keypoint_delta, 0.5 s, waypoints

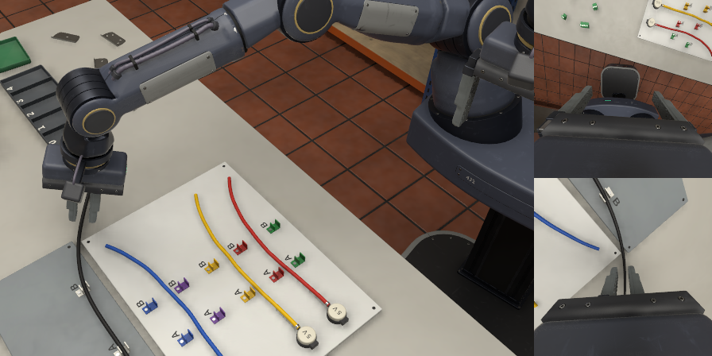R -281 703 578, -25 97 -2, -96 -25 -9, 18. L 279 458 490, 0 100 0, -76 0 65, 110. Camera 746, 0 73 68, 100 0 0

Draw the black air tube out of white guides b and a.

R490529499497500500498500498 L501500500499500500499500500
